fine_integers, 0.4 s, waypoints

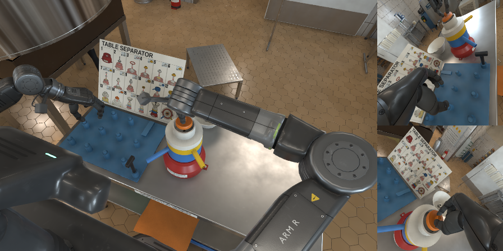R 470 -3 267, 0 0 -100, 94 35 0, 2, tips 15 36 124, 16 60 126, 7 44 68, -10 41 61, -22 40 55. L 398 332 194, 1 0 -100, -71 70 0, 42, tips 15 -18 125, 23 -75 126, 6 -75 125, -10 -40 66, -22 -39 59. Base. Camera 62 -188 810, 56 23 -79, 39 -92 1
47039,-256,26731,17922,25765,-10,156,1503,3560,12416,1570,6011,12585,668,4422,6825,-997,4068,6084,-2176,4021,5471,39792,33234,19411,-12054,28949,-19,4232,1473,-1785,12466,2349,-7519,12557,605,-7516,12519,-1012,-4039,6569,-2158,-3936,5924,0,0,0

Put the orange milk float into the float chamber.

46893,-392,26445,17687,25422,695,55,1520,4058,12267,1640,5503,12451,664,4414,6804,-1007,4085,6119,-2147,4019,5452,39802,33251,19402,-12049,28937,-15,4232,1484,-1793,12390,2346,-7485,12554,603,-7522,12515,-1019,-4035,6527,-2078,-3937,5872,-6,3,-1
